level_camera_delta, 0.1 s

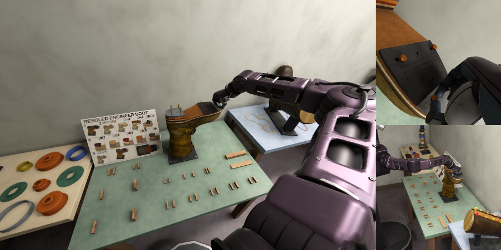R 154 346 541, 9 99 12, -56 -5 83, 0, tips 15 29 91, 15 46 92, 6 37 57, -8 35 51, -18 33 46. Base. Camera 682, 0 65 76, 100 0 0

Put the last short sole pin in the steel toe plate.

R501499501490508515500t500504499i501496498m500500500r500500500l499501499 B500500500
